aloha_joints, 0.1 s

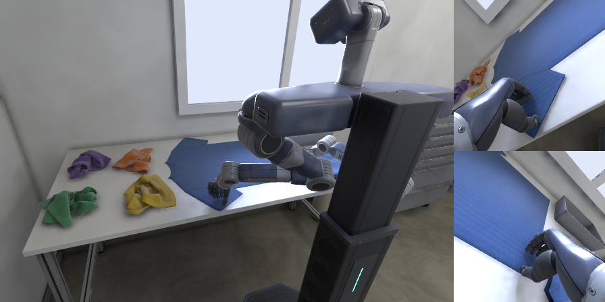R joints 96 31 -108 109 16 -61 22, 441 -246 822, 3 0 -100, 100 0 3, 32, tips 15 23 125, 21 70 125, 4 70 126, -12 71 122, -27 73 109. L joints -85 51 141 126 7 -69 -73, 331 224 822, 2 0 -100, -100 0 -2, 36, tips 15 -21 124, 21 -72 125, 4 -72 125, -12 -73 122, -27 -75 109. Torso joints 603. Base. Camera -473 511 1491, 83 -31 -46, -33 -94 4
[-1.481, 0.889, 2.458, 2.192, 0.126, -1.200, -1.279, 0.37, 0.015, -0.021, 0.124, 0.021, -0.072, 0.125, 0.004, -0.072, 0.125, -0.012, -0.073, 0.122, -0.027, -0.075, 0.109, 1.673, 0.536, -1.881, 1.908, 0.282, -1.072, 0.376, 0.33, 0.015, 0.023, 0.125, 0.021, 0.070, 0.125, 0.004, 0.070, 0.126, -0.012, 0.071, 0.122, -0.027, 0.073, 0.109, 0.603, 0.000, 0.000, 0.000]

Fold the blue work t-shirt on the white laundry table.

[-1.483, 0.890, 2.461, 2.189, 0.129, -1.196, -1.281, 0.38, 0.015, -0.021, 0.125, 0.021, -0.072, 0.126, 0.004, -0.072, 0.126, -0.012, -0.073, 0.122, -0.027, -0.074, 0.109, 1.676, 0.537, -1.884, 1.905, 0.282, -1.068, 0.375, 0.34, 0.015, 0.023, 0.125, 0.021, 0.071, 0.126, 0.004, 0.071, 0.126, -0.012, 0.071, 0.122, -0.027, 0.073, 0.109, 0.603, 0.000, 0.000, 0.000]
